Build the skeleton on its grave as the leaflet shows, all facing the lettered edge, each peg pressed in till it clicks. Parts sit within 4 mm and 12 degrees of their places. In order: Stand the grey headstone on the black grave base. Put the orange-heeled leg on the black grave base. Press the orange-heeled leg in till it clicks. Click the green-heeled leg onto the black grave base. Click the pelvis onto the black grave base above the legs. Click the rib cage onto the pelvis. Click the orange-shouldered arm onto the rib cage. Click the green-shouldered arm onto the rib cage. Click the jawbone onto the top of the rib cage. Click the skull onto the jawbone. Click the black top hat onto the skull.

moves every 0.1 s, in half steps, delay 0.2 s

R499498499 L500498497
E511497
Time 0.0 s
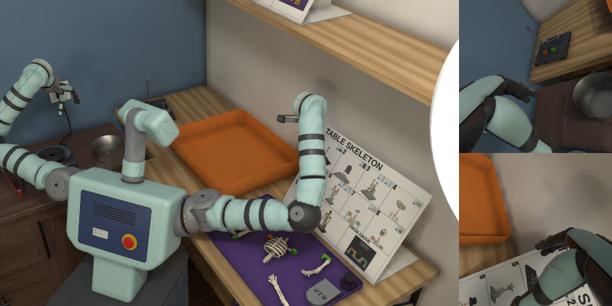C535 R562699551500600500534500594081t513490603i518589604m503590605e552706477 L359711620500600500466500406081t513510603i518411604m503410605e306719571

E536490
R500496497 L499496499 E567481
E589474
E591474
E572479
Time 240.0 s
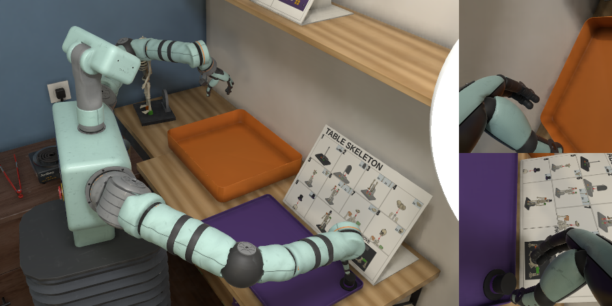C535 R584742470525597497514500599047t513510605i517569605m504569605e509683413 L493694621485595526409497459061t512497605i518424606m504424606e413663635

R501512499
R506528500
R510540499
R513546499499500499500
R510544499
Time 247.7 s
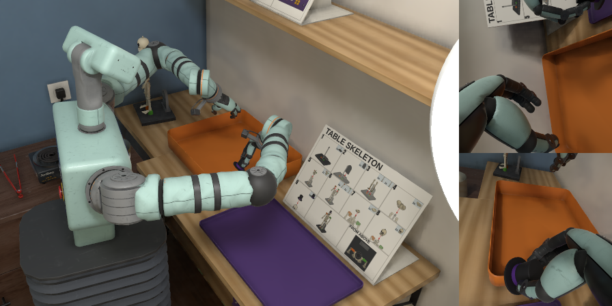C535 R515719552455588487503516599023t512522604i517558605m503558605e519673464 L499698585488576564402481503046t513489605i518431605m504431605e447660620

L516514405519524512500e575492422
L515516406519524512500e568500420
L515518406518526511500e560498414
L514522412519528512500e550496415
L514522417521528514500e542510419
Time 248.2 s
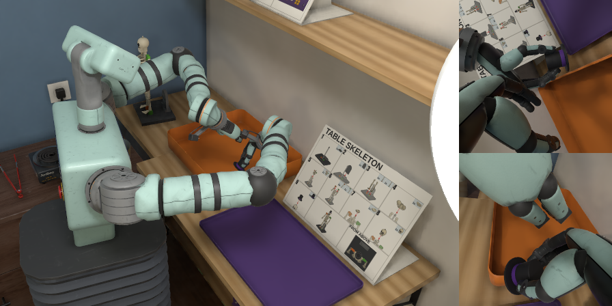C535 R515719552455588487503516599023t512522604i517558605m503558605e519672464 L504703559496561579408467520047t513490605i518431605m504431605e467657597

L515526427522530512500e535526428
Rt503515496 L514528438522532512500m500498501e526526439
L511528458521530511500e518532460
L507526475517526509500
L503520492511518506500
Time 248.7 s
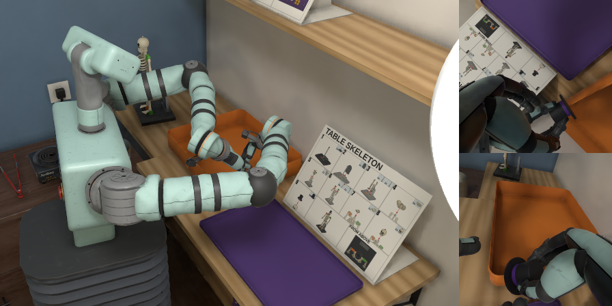C535 R515719552455588487503516599023t513522604i517558605m503558605e519672464 L509710539513543590421450535047t513490605i518431605m504430605e475660577

L501510499506512503500
L499504501
hold
hold
L497496500
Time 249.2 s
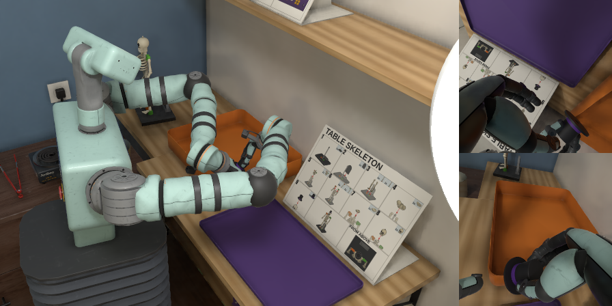C535 R515719552455588487503516599023t513522605i517558605m503557605e519672464 L511714537523536590428444541047t513490605i518431605m504430606e476665577

hold
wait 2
R497498503
hold
Rt500516496
hold
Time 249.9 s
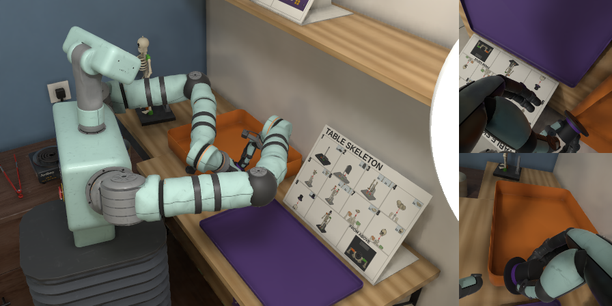C535 R515719552455588487503516599023t513522605i517558605m503557605e519673464 L511714537523536590428444541047t513490605i518431605m504430606e476665577

hold
L501502513501500499500
L503510527503502497500
L505516541503502497500
L507518550503502497500
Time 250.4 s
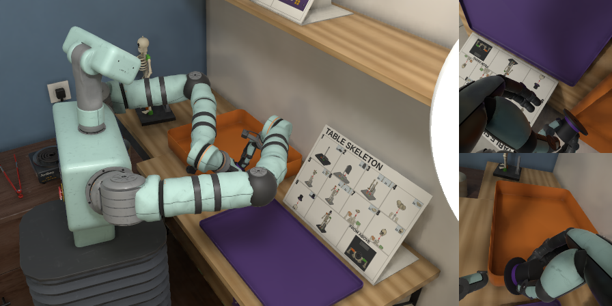C535 R515719552455588487503516599023t512522605i517558605m503558605e519673464 L511715540524535591428444541047t513490605i518431605m504430606e475667579

L506516546
L505512536501500499500e485532535
L503506524
L501502513
hold
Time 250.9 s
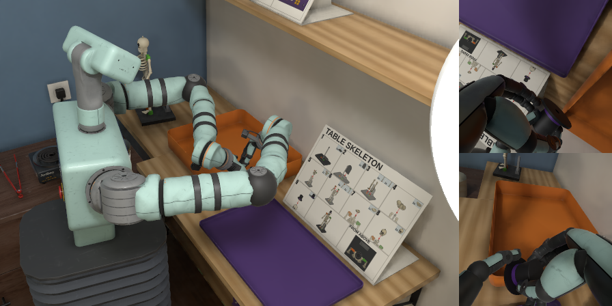C535 R515719553455588487503516599023t512522605i517558605m503558605e519672464 L514720550525534591427445540047t513490605i518431605m504430606e472673588

hold
L497496500t500497500i500503500m500503500
Lt500495500i500505500m500506500
Lt500495500i500505500
Lt500495500i500505500m500506500
Lt500496500i500505500m500506500
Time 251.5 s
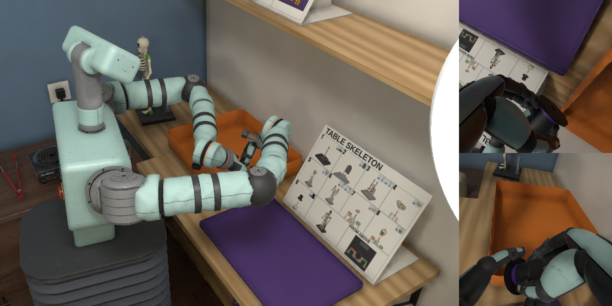C535 R515719552455588487503516599023t512522605i517558605m503558605e519672464 L514720552525533591427445540042t513488605i518434605m504433606e472674590

Lt500496500i500506500m500506500
Lt500496500i500506500m500506500
Lt500496500i500506500m500501499
Lt500496500i500501500
Lt500497499i500504499m500504499
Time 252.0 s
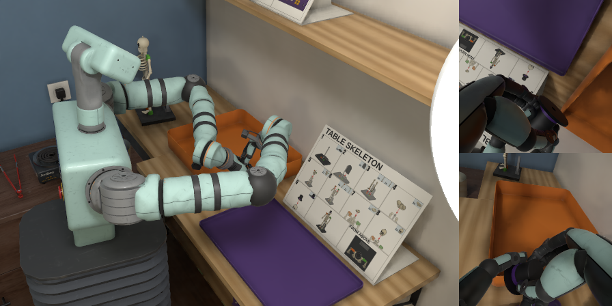C535 R515719553455588487503516599023t512522605i517558605m503558605e519672464 L514720551525533591427445540028t513482605i518441606m504441606e472674590

Lt500491498i499508498m500507499
Rt502515496i499488497m501495499 Lt501485496i499512497m500509498
Lt501484496
Li500511497
hold
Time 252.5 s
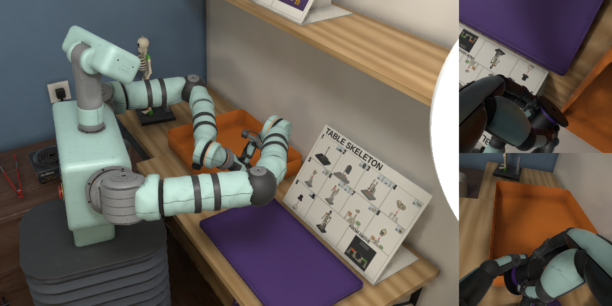C535 R515719553455588487503516599023t512522605i517558605m503558605e519672464 L514720551525533591427445540025t513480604i518443606m504442606e472675590

hold
Rt501508498i500494498m500497499
Rt499500500i500499500m500499500
Rt500499500i500501500m500501500
Rt500499500i500502500m500502500
Rt500498500i500502500m500503500
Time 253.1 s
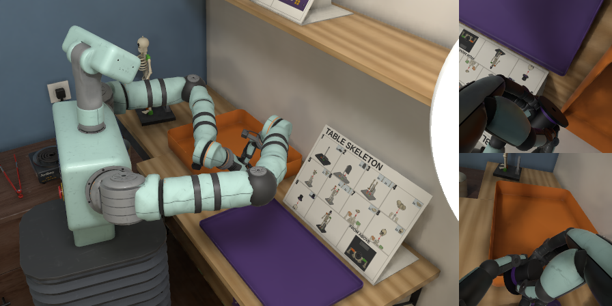C535 R515719553455588487503516599025t513521605i517559605m504558606e519672464 L514720551525533591427445540025t513480604i518443606m504442606e472675590

Rt500497500i500502500m500503500
Rt500492500i500508500m500508500
Rt500491500i500508500
Rt500494500i500505500
hold
hold
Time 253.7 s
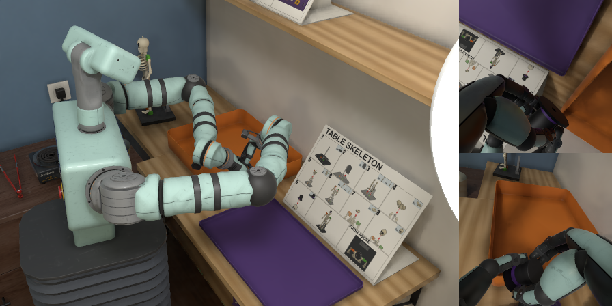C535 R515719552455588487503516599044t513511605i517568605m504568606e519672464 L514720552525533591427445540025t513480604i518443606m504442606e472674590

hold
R499494499
R500490500
R506480503
R512466505
R520456501503500500500 L497492503499500501500
R526446496509498498500 L495484510497500506500
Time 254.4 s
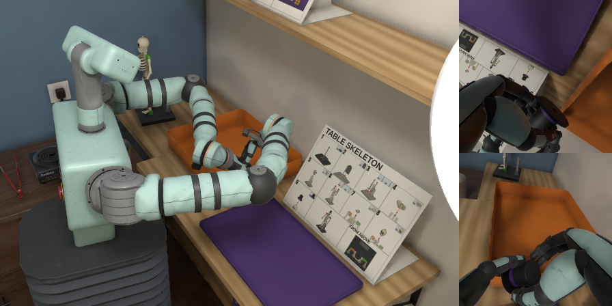C535 R516717553455588487503516599044t513511605i517568605m504568606e519671465 L514720551525533591427445540025t513480604i518443606m504442606e472674590

R529444482517496495500 L492474524492500512500
R532448461527494494500 L487460539485498522500
R531456439533492495500 L479452554477498529500
R534466424534492493500 L470448565470500532500
R531474415532492493500 L461446570464502532500e432490583
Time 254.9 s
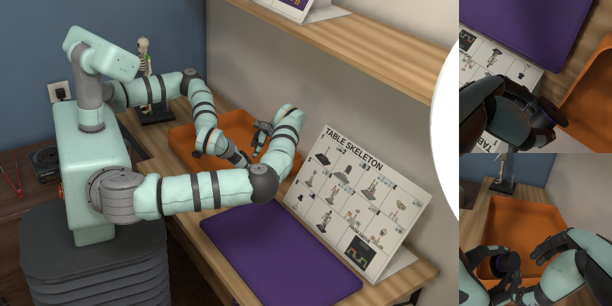C535 R525703547459591500499499600044t513511605i517568605m504568606e520668453 L512714558519544588435439545025t513480604i518443606m504442606e466670601

R532478410530492494500 L454444574462504529500e422496581
R530482405529492496500 L448446577461506522500e411500578
R530488402529490496500 L447448575460506515500e404504570
R531490402529490496500 L447448575459504508500
R529494404529492496500 L448450579459502499500
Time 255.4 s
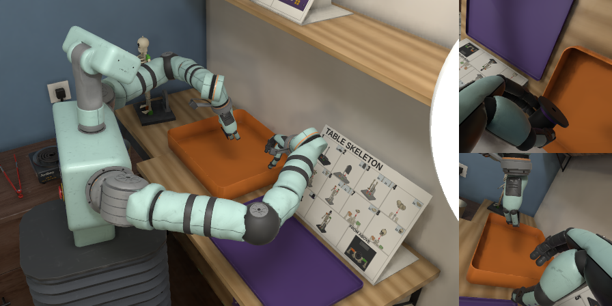C535 R534697523464590525491470595044t513511605i517568605m504568606e516675427 L501701578508575566453445569025t513480604i518443606m504442606e443668624

R528500405529492496500 L450452585464500490500
R526504406529492496500 L453454588468498483500
R524508411531492496500 L456458591476496479500e386508520
R523514415536490495500 L458462594483494475500
R518524427537490493500 L461468594489494473500
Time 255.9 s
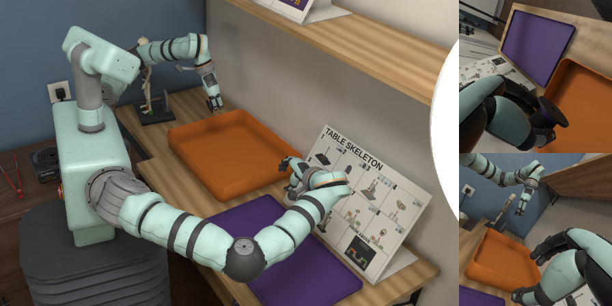C535 R542696500467583545483448584044t513511605i517568605m504568606e509680413 L489689597515592537453473584025t513480604i518443606m504442606e416669635

R511530447533490495500 L463470593494492473500e405500494
R506528468526492496500 L463472593500490473500e424510490
R501522486517496498500 L460476593504488475500e439532493
R499514496510498499500 L457480593507488475500
R499504499 L454480593510488475500
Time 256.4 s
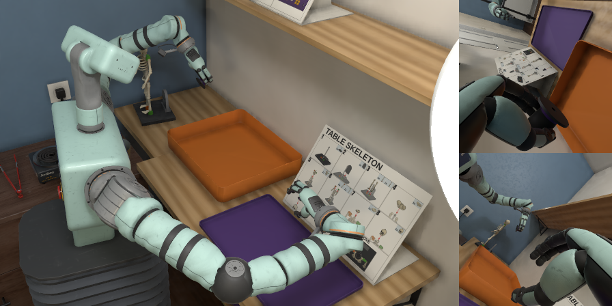C535 R546702483467567566473426562044t513511605i517568605m504568606e505689408 L480680623537588529444496583025t513480604i518444606m504442606e388670635

R497500500 L449480589513488475500
L446482586515486478500
L443484583517486480500
L441484581518486478500
L435486580519484480500
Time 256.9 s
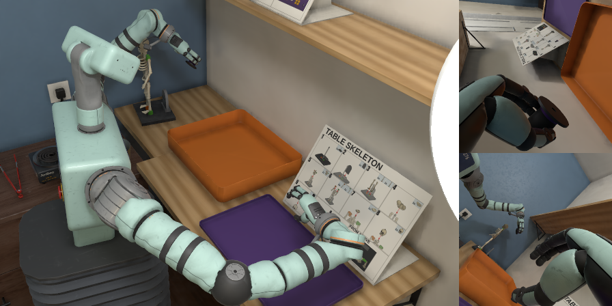C535 R546704483467564569472423558044t513511605i517568605m504568606e505691408 L468674649554574541435504576025t513480604i518444606m504442606e378687633

L431486579522484483500
L427488574524484481500
L424488571525484483500
L422490565526484484500
L422490560526484484500e511540488
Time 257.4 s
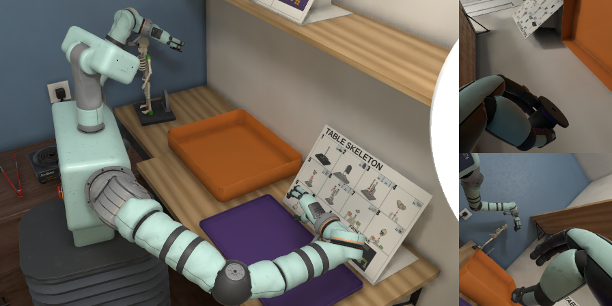C535 R546704483467564569472424558044t513511605i517568605m504568606e505691409 L449669674560550563426505567025t513480604i518444606m504442606e375701628

L418492555528484483500
L415494552529482485500
L417498548530482486500
L421500541530484489500
L437504532526486490500
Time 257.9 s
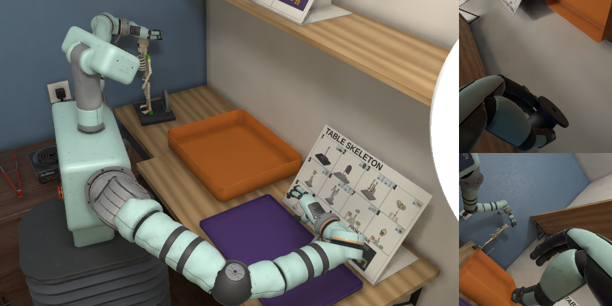C535 R546704483467564569472424558044t513511605i517568605m504568606e505691409 L429666690557524579419501558025t513480604i518444606m504442606e377709626

L459510526519488491500
L479512519512492495500
L495508510506496497500
L500502503
L500500500500498500500
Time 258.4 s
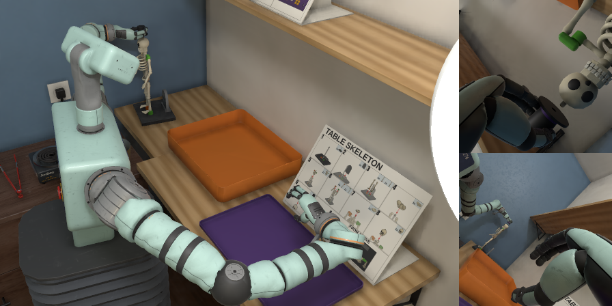C535 R546704483467564569472424558044t513511605i517568605m504568606e505691409 L414668700549500587413498549025t513480604i518444606m504442606e381715624

hold
hold
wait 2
L499496496
R499496496
hold
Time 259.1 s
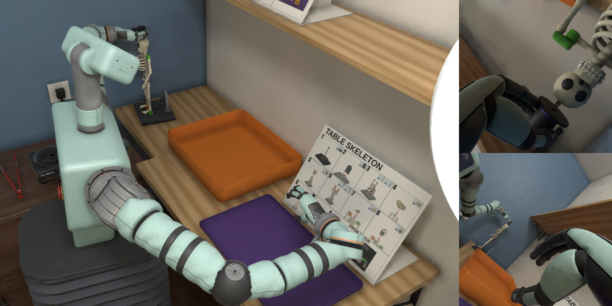C535 R546704483467564569472424558044t513511605i517568605m504568606e505691409 L414668701548500588412498548025t513480604i518444606m504442606e381715624

hold
R499498499
hold
L500498497
L500500497503500500500
L500502497
L500504497
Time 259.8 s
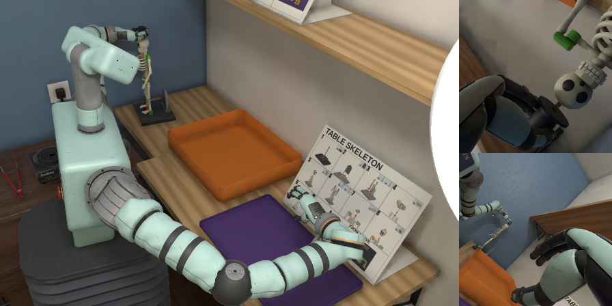C535 R546704483467564569472424558044t513511605i517568605m504568606e505691409 L415669700548499588412497548025t513480604i518444606m504442606e382716623

L499504499e511504498
L499504499
L499504499
L497504497
L497502497
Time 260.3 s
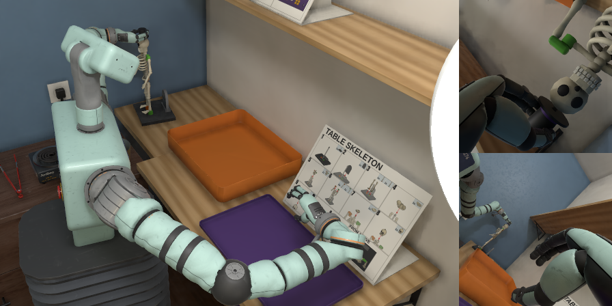C535 R546704483467564569472424558044t513511605i517568605m504568606e505691409 L415671700548499588412497548025t513480604i518444606m504442606e383717623

hold
hold
L499502499t502481494i499513495
L499506499t503471488i499520492m500511496
L497508500t504468487i499521492
L497510500t505467486i499522491m501513495
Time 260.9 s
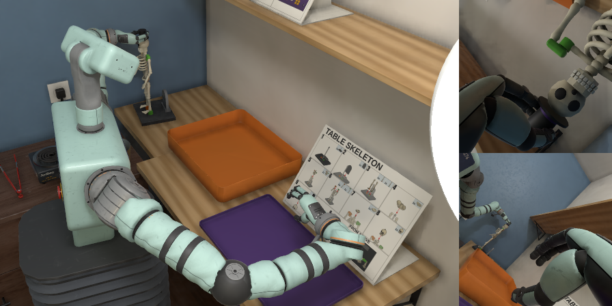C535 R546704483467564569472424558044t513511605i517568605m504568606e505691409 L415672700548499588412497548024t512480604i518444605m503442606e383717622

hold
Lt506467486
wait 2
L497504500
L497500500
L497496500
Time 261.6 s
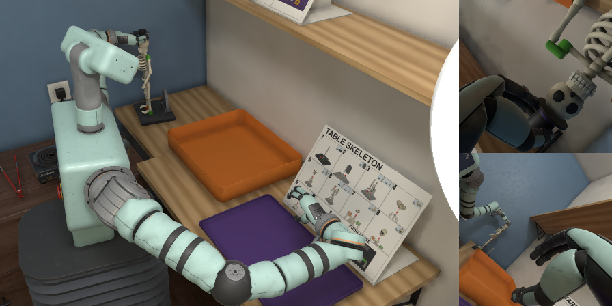C535 R546704482467564569472423558044t513511605i517568605m504568606e505691409 L415672700548498588412497548023t511480604i518445605m504443606e384718622

L497494500
L497494500
hold
hold
hold
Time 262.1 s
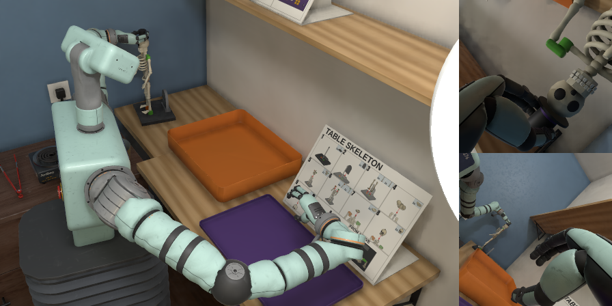C535 R546704483467564569472424558044t513511605i517568605m504568606e505691409 L415672701548499588412497548023t513480604i519444605m504443606e383717622

hold
Lt502482495i499511497m500506498
Lt499500500i500501500m500501500
Lt500501500i500499500m500499500
Lt500501500i500499500m500498500
Lt500501500i500498500m500498500
Lt500502500i500498500m500497500
Lt500507499i500491499m500493499
Lt499506500i499492500
Lm499495500
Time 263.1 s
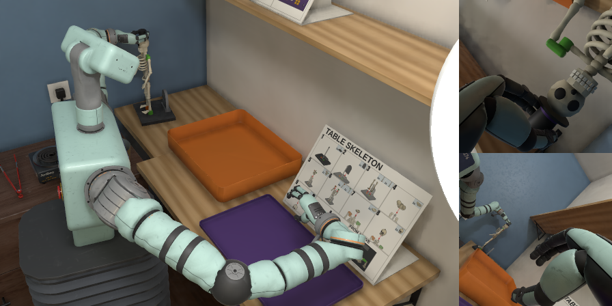C535 R546704483467564569472424558044t513511605i517568605m504568606e505691409 L415671701548499588412497548031t514484605i519441606m504439606e383717622

Lt499501500m499498500
Rt500495500i500504500m500505500 L497496494
Rt500490500i500510500m500510500 L493496490
Rt500485500i500515500m500515500 L488494481t500505500i500495500m500495500
Rt500483498i500515499m500517499 L480490466t500510500i500489500m500489500
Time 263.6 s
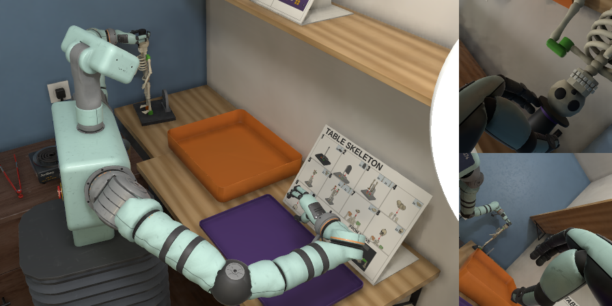C535 R546704483467564569472424558049t513508605i517570606m504571606e505691409 L415671700548499588412497548043t513488604i518433606m503433605e383718622

Rt500483495i500516495m500517496 L474490453t500515500i500485500m500485500
Rt500483492i500516492m500516493 L469490442t500517499i500484499m500483500
Rt500483491i500517490m500514492 L465490434t500513499i500489499m500487500
Rt499483488i500517488m500517488 L464492433i500494499e469520471
Rt500489491 L468494440
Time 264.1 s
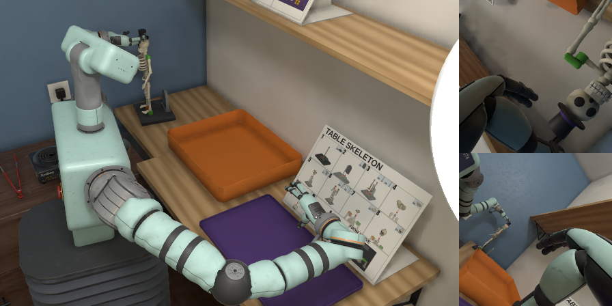C535 R546704483467564569472424558081t513483600i517596600m504596601e505691409 L408670688547499588412497547079t512506604i518414605m503415606e374722616

L473498449
L479502462
Rm500501500 L487504477
L493504490
hold
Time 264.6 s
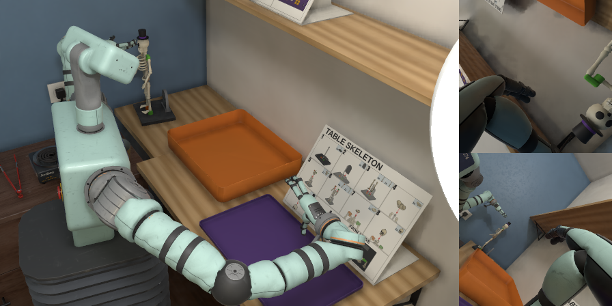C535 R546704483467564569472424558081t513469590i517610590m504611590e505691409 L401670675547499588412497547081t512510603i518411604m503410606e368726609

hold
L497496497
hold
hold
L499498499
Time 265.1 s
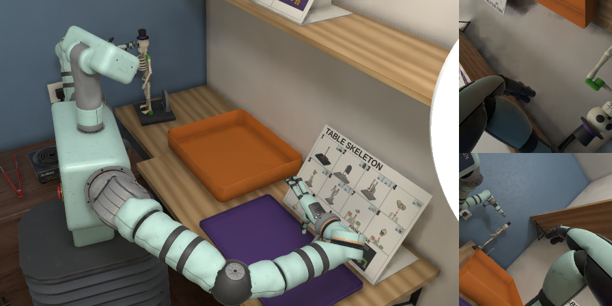C535 R546704483467564569472424558081t513469589i517610590m504611591e505691409 L400670674548499588412497548081t512510603i518411604m503410606e368727609

hold
hold
hold
hold
hold
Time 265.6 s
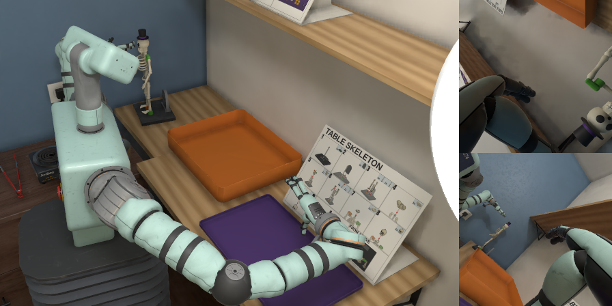C535 R546704483467564569472424558081t513469589i517610590m504611591e505691409 L400670674548499588412497548081t512510603i518411604m503410606e368727609

hold
hold
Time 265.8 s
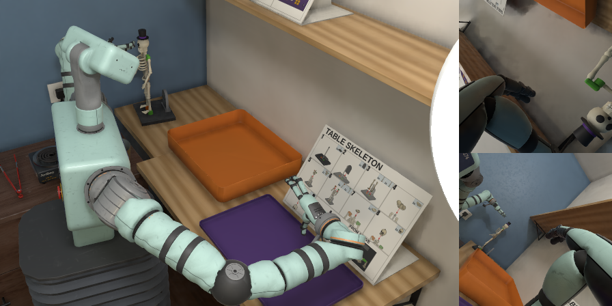C535 R546704483467564569472424558081t513469589i517610590m504611591e505691409 L400670674548499588412497548081t512510603i518411604m503410606e368727609

hold
hold
hold
hold
hold
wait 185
done
